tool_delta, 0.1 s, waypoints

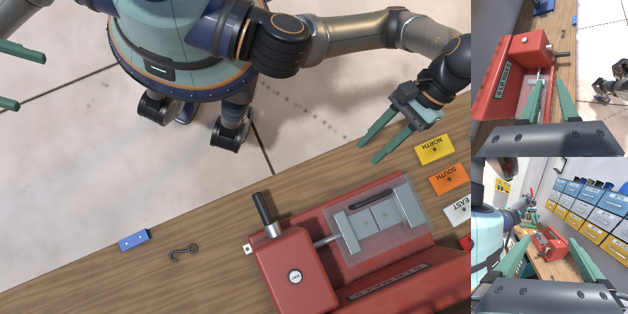R -330 643 195, 96 7 -27, -23 -34 -91, 80. L 241 818 111, -47 69 -55, -54 26 80, 28. Camera 1964, -1 99 12, 100 1 0

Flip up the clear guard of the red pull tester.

R500500500 L457475522504491515500
